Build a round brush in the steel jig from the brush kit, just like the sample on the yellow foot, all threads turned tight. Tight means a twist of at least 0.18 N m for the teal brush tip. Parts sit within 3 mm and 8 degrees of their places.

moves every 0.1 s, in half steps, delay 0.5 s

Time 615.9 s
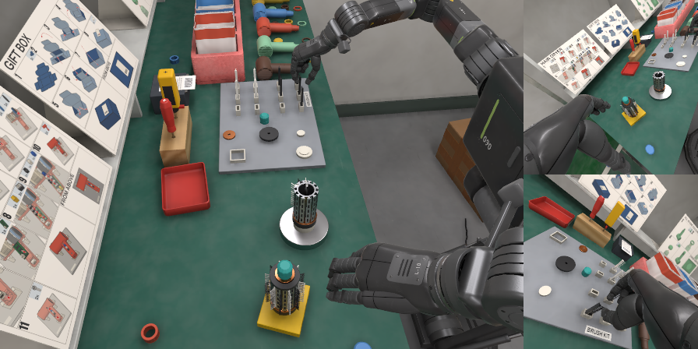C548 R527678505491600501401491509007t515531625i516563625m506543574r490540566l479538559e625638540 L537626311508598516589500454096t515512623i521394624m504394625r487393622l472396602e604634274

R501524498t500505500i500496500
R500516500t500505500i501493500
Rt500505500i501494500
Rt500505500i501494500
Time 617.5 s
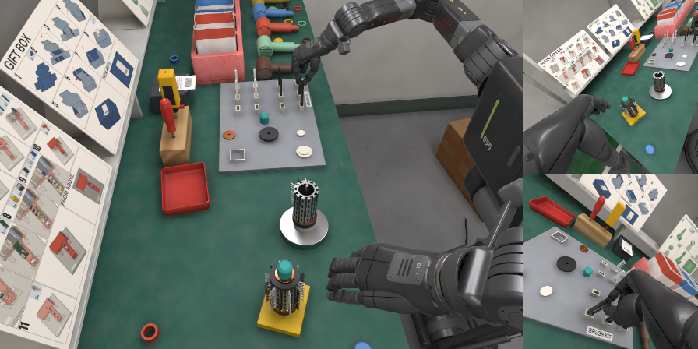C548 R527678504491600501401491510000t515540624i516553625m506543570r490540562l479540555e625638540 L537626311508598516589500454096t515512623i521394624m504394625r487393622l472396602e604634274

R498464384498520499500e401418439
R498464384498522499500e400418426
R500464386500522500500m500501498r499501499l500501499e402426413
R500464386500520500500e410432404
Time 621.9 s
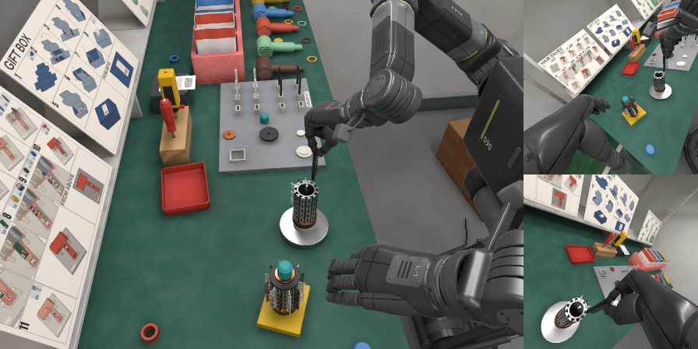C548 R526648399493600506428491569000t515540624i516553625m507545563r490542556l478542551e569590454 L537626310508598516589500454096t515512623i521394624m504394625r487393622l472396602e604634274

R503508502
hold
R500502503
hold
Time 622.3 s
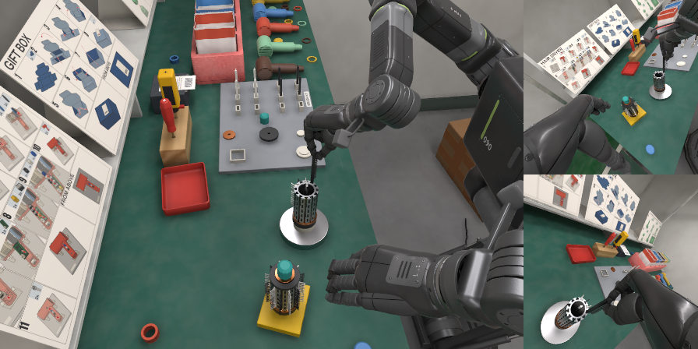C548 R525650399493600507428490568000t515540624i516553625m507545563r490542556l478542551e568591454 L537626310508598516589500454096t515512623i521394624m504394625r487393622l472396602e604634274

hold
hold
R502522504500486500500
R500546503500470500500
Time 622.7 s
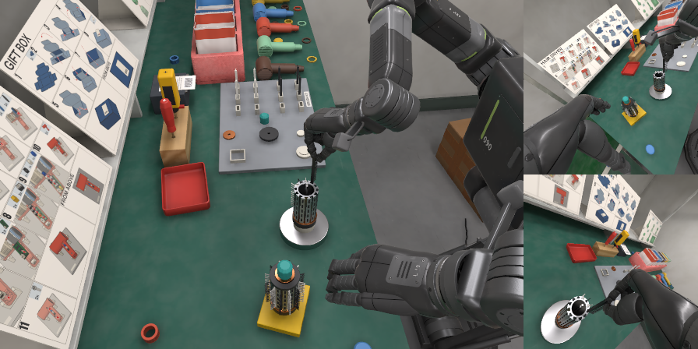C548 R526651399493600507428490568000t515540624i516553625m507545563r490542556l478542551e568592454 L537626310508598516589500454096t515512623i521394624m504394625r487393622l472396602e604634274

R501562506500460500500
R501558506500458500500
R502550504500458500500
R500538503500460500500
R499524504500460500500
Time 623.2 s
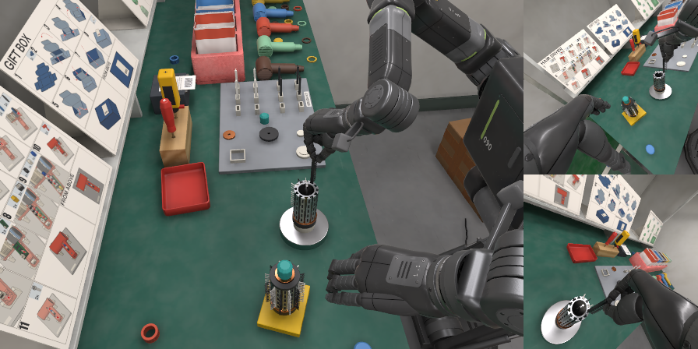C548 R525653399493600506426490566000t515540624i516553625m507545563r490542556l478542551e568592455 L537626310508598516589500454096t515512623i521394624m504394625r487393622l472396602e604634274

R495510506500460500500
R492504507500460500500
R491502508498460499500
R490500507497460500500
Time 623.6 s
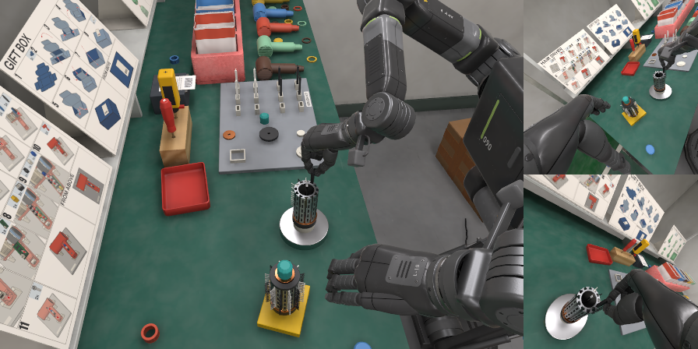C548 R525664399492600505410490543000t515540624i516553625m507545563r490542556l478542551e565596462 L537626310508598516589500454096t515512623i521394624m504394625r487393622l472396602e604634274

R491498506499460502500
R491498506499462502500e506508539
R492498504500464500500t501510497i502491497r500501500
R495494504500476500500t500503499i500497499
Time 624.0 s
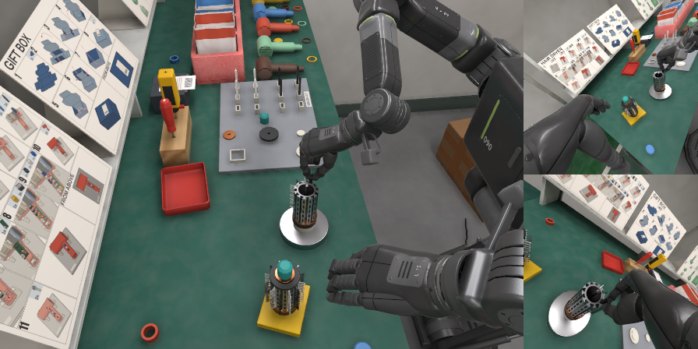C548 R524668400491600503402490517000t516540624i516553625m507545563r490542556l478542551e564599470 L537626310508598516589500454096t515512623i521394624m504394625r487393622l472396602e604634274

R499492502t500499500i500501500r500499500
Rt500498500r500499500
Rt500498500i500501500
Rt500498500i500502500
